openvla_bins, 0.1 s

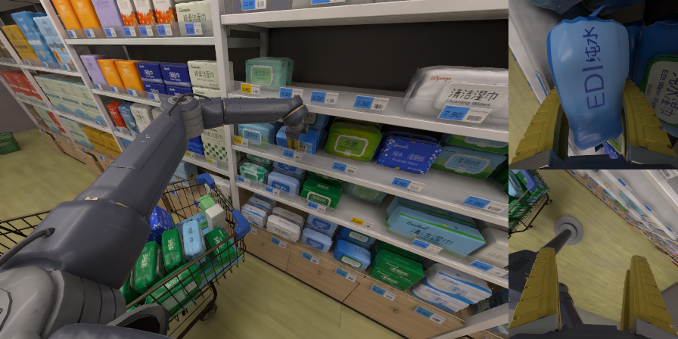R 414 -167 206, 0 80 60, 100 0 0, 110. L 205 -140 790, 32 25 91, 36 -93 13, 75. Camera 1500, 0 -80 -60

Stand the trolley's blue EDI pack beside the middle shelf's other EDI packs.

128 128 128 128 128 128 255 128 128 128 128 128 128 159
